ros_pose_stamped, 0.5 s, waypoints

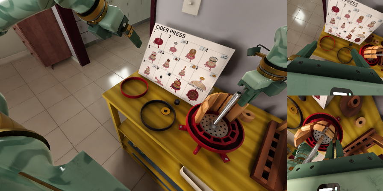R 559 -78 986, 0 0 -100, 78 -63 0, 7. L 456 329 1131, 63 0 -77, -1 -100 0, 110. Base. Camera 147 44 1331, 55 37 -75, 55 -83 0
right_pose: {position: {x: 0.5585, y: -0.0775, z: 0.9856}, orientation: {x: -0.903, y: -0.430, z: 0.002, w: 0.000}}
right_gripper: {position: 0.0073}
left_pose: {position: {x: 0.4563, y: 0.3289, z: 1.1309}, orientation: {x: 0.942, y: -0.002, z: 0.337, w: 0.002}}
left_gripper: {position: 0.1100}
base: {forward: 0.0000, left: 0.0000, turn_left: 0.000}

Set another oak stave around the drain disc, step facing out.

right_pose: {position: {x: 0.5592, y: -0.0769, z: 0.9747}, orientation: {x: -0.903, y: -0.431, z: 0.002, w: 0.001}}
right_gripper: {position: 0.0003}
left_pose: {position: {x: 0.4564, y: 0.3290, z: 1.1308}, orientation: {x: 0.942, y: -0.002, z: 0.337, w: 0.002}}
